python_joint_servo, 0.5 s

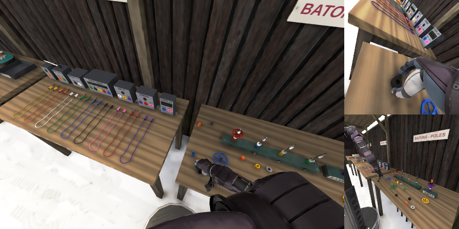R joints -23 38 -21 92 -164 21 -165, 285 -244 20, 0 0 -100, 97 26 0, 38, tips 13 14 104, 20 64 105, 5 64 105, -8 34 55, -18 33 50. Torso joints 940. Base. Camera 120 -28 805, 58 -20 -79, -33 -95 0
arm.servo_j([-0.396, 0.659, -0.369, 1.607, -2.854, 0.368, -2.876])
arm.gripper.move(0.038)
arm.move_thumb(0.013, 0.014, 0.104)
arm.move_index(0.020, 0.064, 0.105)
arm.move_middle(0.005, 0.064, 0.105)
arm.move_ring(-0.008, 0.034, 0.055)
arm.move_little(-0.018, 0.033, 0.050)
torso.move(0.940)
base.move(0.000, 0.000, 0.000)

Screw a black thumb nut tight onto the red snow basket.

arm.servo_j([-0.383, 0.648, -0.382, 1.571, -2.855, 0.345, -2.882])
arm.gripper.move(0.022)
arm.move_thumb(0.012, 0.021, 0.104)
arm.move_index(0.020, 0.055, 0.105)
arm.move_middle(0.005, 0.054, 0.105)
arm.move_little(-0.017, 0.033, 0.049)
